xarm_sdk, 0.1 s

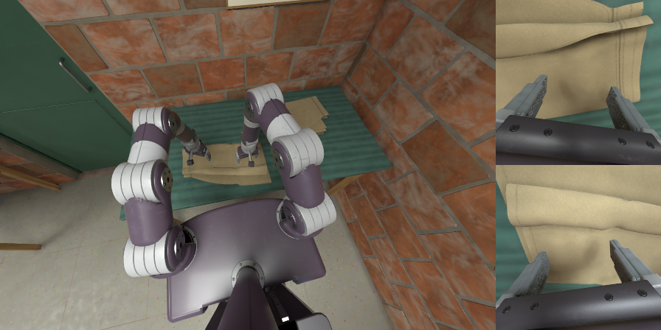R 453 -119 855, 13 3 -99, -11 99 1, 92. L 524 129 857, 14 -1 -99, 47 88 5, 92. Base. Camera 6 -15 1653, 45 -11 -89, -24 -97 0
right.set_servo_cartesian([452.9, -119.4, 855.3, 179.3, 7.8, -173.8])
right.set_gripper_position(835)
left.set_servo_cartesian([523.7, 128.7, 856.9, 177.0, 7.3, 151.5])
left.set_gripper_position(833)
base.move(0.0, 0.0, 0.0)

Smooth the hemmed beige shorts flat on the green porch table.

right.set_servo_cartesian([454.9, -117.2, 849.5, 179.4, 4.6, -180.3])
left.set_servo_cartesian([524.6, 125.7, 851.0, 178.6, 4.5, 156.6])
base.move(-0.2, 0.0, 0.0)
